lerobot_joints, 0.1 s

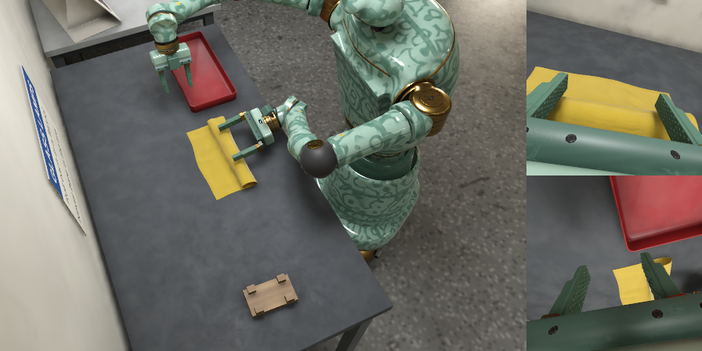R joints 116 35 -94 64 -104 106 -95, 660 -235 106, -1 26 -97, -100 1 1, 65. L joints 105 7 -116 113 51 -127 -18, 582 -5 57, 98 -1 -22, -1 -100 0, 110. Torso joints 169. Base. Camera 833 832 1149, -22 -52 -82, -92 39 0
{"right_j1.pos": 115.8, "right_j2.pos": 35.3, "right_j3.pos": -93.9, "right_j4.pos": 63.5, "right_j5.pos": -104.4, "right_j6.pos": 105.8, "right_j7.pos": -94.6, "right_grip.pos": 59, "left_j1.pos": 105.0, "left_j2.pos": 7.2, "left_j3.pos": -115.6, "left_j4.pos": 113.2, "left_j5.pos": 51.4, "left_j6.pos": -127.1, "left_j7.pos": -18.0, "left_grip.pos": 100, "t1.pos": 168.6, "forward.pos": 0.0, "left.pos": 0.0, "turn_left.pos": 0.0}

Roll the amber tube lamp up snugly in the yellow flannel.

{"right_j1.pos": 115.8, "right_j2.pos": 35.3, "right_j3.pos": -93.9, "right_j4.pos": 63.5, "right_j5.pos": -104.4, "right_j6.pos": 105.8, "right_j7.pos": -94.6, "right_grip.pos": 59, "left_j1.pos": 102.6, "left_j2.pos": 6.7, "left_j3.pos": -116.5, "left_j4.pos": 112.8, "left_j5.pos": 50.6, "left_j6.pos": -129.3, "left_j7.pos": -16.1, "left_grip.pos": 100, "t1.pos": 168.7, "forward.pos": 0.0, "left.pos": 0.1, "turn_left.pos": 0.0}
